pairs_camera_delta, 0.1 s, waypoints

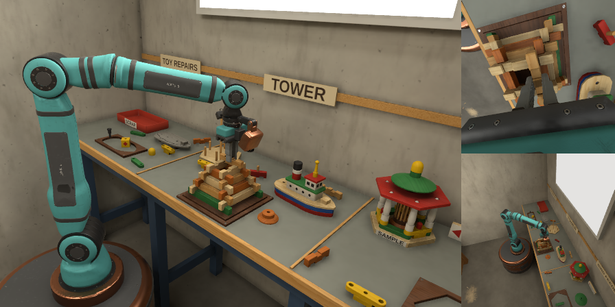R 3 14 1184, -4 92 39, 69 -26 67, 15. Base. Camera 636, 4 -92 -40

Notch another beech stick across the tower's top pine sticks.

position x=+0 y=+4 z=+3 rotation rx=+0.4 ry=-0.2 rz=+0.2 grip=+11
